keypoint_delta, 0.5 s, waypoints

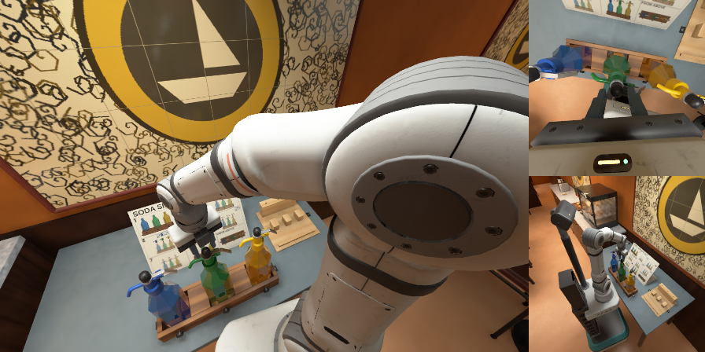R -162 493 275, 0 100 1, 77 0 64, 36. Base. Camera 1578, 0 65 76, 100 0 0

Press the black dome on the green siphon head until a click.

R500489500528500523473500477 B500500500
